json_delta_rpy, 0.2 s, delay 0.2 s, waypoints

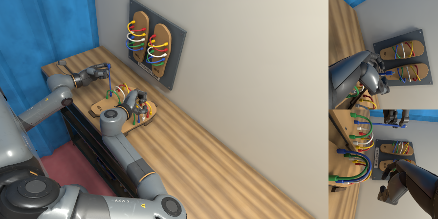R 558 1 137, 84 -23 -50, 42 86 31, 8, tips 17 29 108, 25 63 109, 6 43 75, -13 40 66. L 515 213 189, 76 -61 23, -64 -67 37, 13, tips 17 -25 108, 26 -67 109, 6 -44 75, -13 -40 67. Base. Camera 166 -424 779, 51 42 -75, 75 -65 15

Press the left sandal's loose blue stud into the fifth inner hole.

{"right": {"position": {"x": 0.3, "y": -0.2, "z": 0.2}, "grip": 0.09, "thumb": {"thumb_x": -0.3, "thumb_y": 0.0, "thumb_z": -0.6}, "index": {"index_x": -0.2, "index_y": 0.5, "index_z": -0.7}, "middle": {"middle_x": 0.0, "middle_y": -0.1, "middle_z": 0.0}, "ring": {"ring_x": 0.0, "ring_y": 0.0, "ring_z": 0.1}}, "left": {"position": {"x": 6.1, "y": -5.2, "z": 0.0}, "rotation": {"roll": 0.5, "pitch": 0.7, "yaw": 0.0}, "grip": 0.05, "thumb": {"thumb_x": 0.0, "thumb_y": -4.5, "thumb_z": 0.0}, "index": {"index_x": -1.3, "index_y": 8.3, "index_z": 0.0}, "middle": {"middle_x": 0.0, "middle_y": 0.8, "middle_z": -0.3}, "ring": {"ring_x": -0.3, "ring_y": 0.1, "ring_z": 0.2}}}
